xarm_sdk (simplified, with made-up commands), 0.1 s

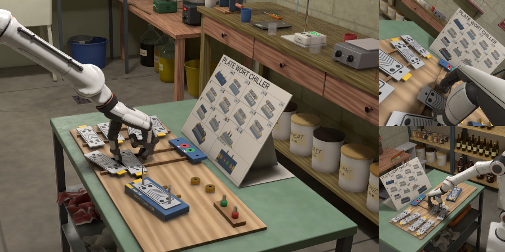R 627 -138 40, -1 0 -100, 94 -34 -1, 57, tips 21 27 177, 33 105 179, 9 106 178, -14 57 94, -30 55 84. Base. Camera -363 -1322 806, 66 63 -40, 70 -72 3
arm.set_servo_cartesian([627.1, -137.7, 39.8, -179.2, 0.0, 70.0])
arm.set_gripper_position(358)
arm.move_thumb(20.8, 26.8, 176.7)
arm.move_index(33.4, 105.3, 178.6)
arm.move_middle(8.8, 105.7, 178.1)
arm.move_ring(-14.1, 57.2, 93.6)
arm.move_little(-30.4, 55.2, 84.4)
base.move(0.0, 0.0, 0.0)

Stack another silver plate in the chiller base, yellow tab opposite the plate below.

arm.set_servo_cartesian([626.6, -138.4, 33.4, -179.3, 0.1, 70.0])
arm.move_thumb(20.9, 26.7, 176.7)
arm.move_middle(8.8, 105.4, 178.1)
arm.move_ring(-14.2, 56.9, 94.1)
arm.move_little(-30.1, 55.2, 84.4)
base.move(0.0, -0.1, 0.0)
